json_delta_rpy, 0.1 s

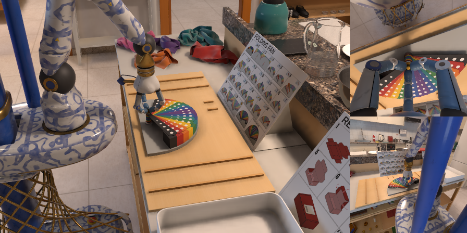R 346 8 874, 0 0 -100, 77 64 0, 9, tips 0 -13 132, 11 5 132, -11 5 132. Base. Camera 216 -1170 1573, 16 84 -52, 98 -20 -2

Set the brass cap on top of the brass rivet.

{"arm": {"position": {"x": -0.4, "y": 0.2, "z": -1.7}, "grip": 0.00, "thumb": {"thumb_x": 0.0, "thumb_y": 3.0, "thumb_z": -3.0}, "index": {"index_x": -4.0, "index_y": -2.0, "index_z": -4.6}, "middle": {"middle_x": 4.0, "middle_y": -2.0, "middle_z": -4.5}}}
